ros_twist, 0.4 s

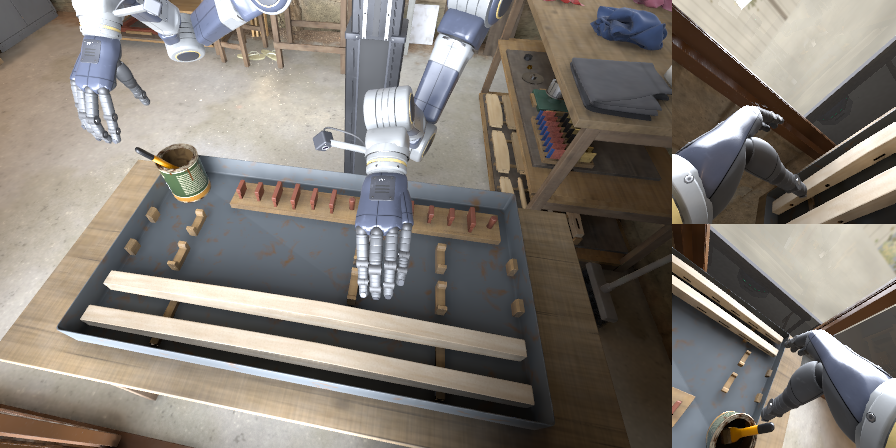R 397 -429 339, 0 0 -100, 100 0 0, 96, tips 15 -12 123, 21 106 124, 4 106 125, -13 107 122, -28 104 102. L 609 78 289, 41 14 -90, -91 3 -41, 96, tips 15 12 123, 21 -106 124, 4 -106 125, -13 -107 122, -28 -104 102. Base. Camera 872 75 744, -58 -12 -80, -19 98 -1

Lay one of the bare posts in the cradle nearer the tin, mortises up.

right_twist: {linear: {x: 0.000, y: 0.000, z: 0.000}, angular: {x: 0.00, y: 0.00, z: 0.00}}
right_gripper: {position: 0.096}
right_thumb: {thumb_x: 0.000, thumb_y: 0.000, thumb_z: 0.000}
right_index: {index_x: 0.000, index_y: 0.000, index_z: 0.000}
right_middle: {middle_x: 0.000, middle_y: 0.000, middle_z: 0.000}
right_ring: {ring_x: 0.000, ring_y: 0.000, ring_z: 0.000}
right_little: {little_x: 0.000, little_y: 0.000, little_z: 0.000}
left_twist: {linear: {x: 0.020, y: 0.079, z: -0.179}, angular: {x: -0.10, y: 0.12, z: -0.05}}
left_gripper: {position: 0.096}
left_thumb: {thumb_x: 0.000, thumb_y: 0.000, thumb_z: 0.000}
left_index: {index_x: 0.000, index_y: 0.000, index_z: 0.000}
left_middle: {middle_x: 0.000, middle_y: 0.000, middle_z: 0.000}
left_ring: {ring_x: 0.000, ring_y: 0.000, ring_z: 0.000}
left_little: {little_x: 0.000, little_y: 0.000, little_z: 0.000}
cmd_vel: {linear: {x: 0.000, y: 0.000}, angular: {z: 0.000}}
